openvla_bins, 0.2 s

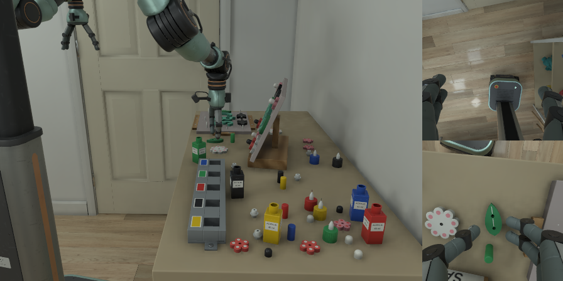R 19 -30 1236, 0 95 33, -11 -32 94, 36, tips 0 -26 145, 12 27 147, -12 26 147. L -542 -392 1520, 0 94 33, 97 8 -23, 126, tips 0 75 145, 12 -74 147, -12 -74 147. Base. Camera 420, 0 -94 -33

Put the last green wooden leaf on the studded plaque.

128 128 128 128 128 128 74 128 126 128 128 128 128 128 129 129 128 128 128 128 128 128 255 128 128 128 128 128 128 128 128 128 128 128 128
